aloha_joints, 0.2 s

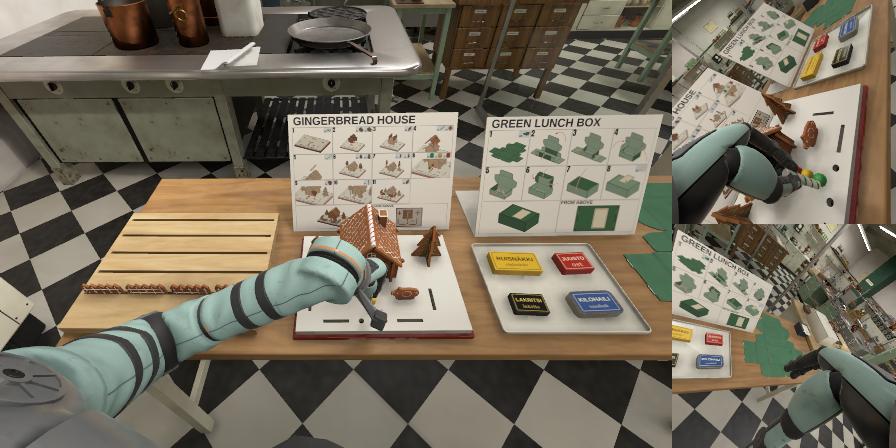R joints 128 107 -105 123 -126 98 -145, 395 -385 1277, -1 0 -100, 91 -42 -1, 81, tips 13 -10 103, 18 89 104, 3 90 105. L joints 26 29 -38 124 51 -110 77, 407 97 972, 1 0 -100, -97 24 -1, 2, tips 13 -31 104, 18 -47 106, 4 -45 105. Torso joints 353. Base. Camera 85 29 1487, 65 27 -71, 37 -93 -1
[0.452, 0.502, -0.661, 2.158, 0.888, -1.915, 1.346, 0.02, 0.013, -0.031, 0.104, 0.018, -0.047, 0.106, 0.004, -0.045, 0.105, 2.242, 1.861, -1.826, 2.153, -2.203, 1.709, -2.529, 1.00, 0.013, -0.010, 0.103, 0.018, 0.089, 0.104, 0.003, 0.090, 0.105, 0.353, 0.000, 0.000, 0.000]

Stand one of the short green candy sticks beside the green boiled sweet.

[0.484, 0.432, -0.715, 2.072, 0.805, -1.872, 1.350, 0.01, 0.013, -0.039, 0.101, 0.017, -0.041, 0.104, 0.004, -0.042, 0.104, 2.243, 1.862, -1.825, 2.154, -2.203, 1.710, -2.529, 1.00, 0.013, -0.010, 0.103, 0.018, 0.089, 0.104, 0.003, 0.090, 0.105, 0.353, 0.000, 0.000, 0.000]
